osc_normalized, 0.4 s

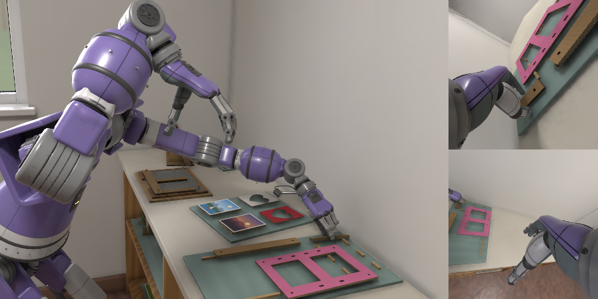R 424 -258 447, 0 0 -100, 100 0 0, 96, tips 15 -12 123, 21 106 124, 4 106 125, -13 107 122. L 740 218 29, 45 0 -89, -38 91 -19, 19, tips 14 -23 124, 15 -71 126, 7 -43 74, -10 -40 66. Base. Camera 586 -1062 661, -13 95 -29, 99 15 4

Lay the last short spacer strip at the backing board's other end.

[0.000, 0.000, 0.000, 0.000, 0.000, 0.000, -1.00, 0.000, 0.000, 0.000, 0.000, 0.000, 0.000, 0.000, 0.000, 0.000, 0.000, 0.000, 0.000, -0.006, -0.003, 0.000, 0.089, 0.032, 0.001, 0.57, 0.000, 0.000, 0.000, 0.000, 0.000, 0.000, 0.000, 0.000, 0.000, 0.000, 0.000, 0.000, 0.000, 0.000, 0.000]
